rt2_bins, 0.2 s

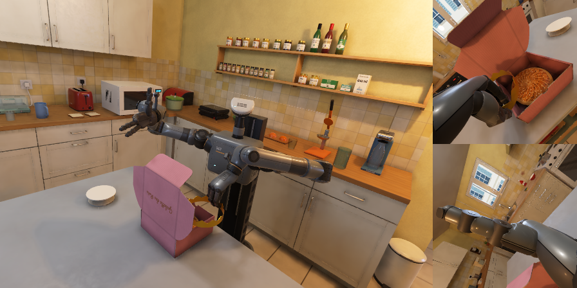R 606 -118 435, 38 92 12, 92 -36 -19, 96, tips 122 4 51, 28 100 124, 6 153 101, -21 139 104. L 506 159 151, 0 1 -100, -96 29 1, 0, tips 17 -39 123, 24 -57 124, 6 -54 124, -13 -54 121. Base. Camera 1199 520 677, -82 -46 -34, -53 84 13

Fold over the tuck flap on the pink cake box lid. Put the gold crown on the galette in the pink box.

0 140 101 128 135 144 107 0 128 128 128 128 128 128 128 128 128 128 128 128 132 105 125 127 127 112 255 128 128 128 128 128 128 128 128 128 128 128 128 128 128 128
